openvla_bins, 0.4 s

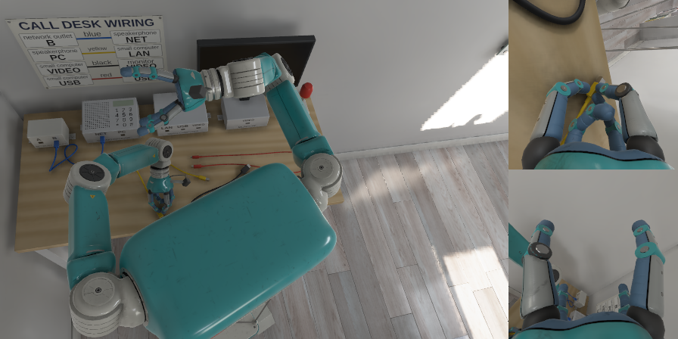R -220 -131 666, -95 24 -20, -30 -86 42, 126, tips 0 -73 123, 72 0 123, 0 72 123, -72 0 123. L -315 133 1206, -6 92 38, 68 32 -66, 0, tips 0 14 123, 15 0 122, 0 17 79, -7 0 122. Base. Camera 1196, 15 -44 -89

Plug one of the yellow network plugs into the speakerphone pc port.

128 128 128 128 128 128 255 128 128 128 128 128 128 128 128 128 128 128 128 128 128 128 129 128 128 0 128 128 128 128 128 128 128 128 128 137 128 124 128 128 128
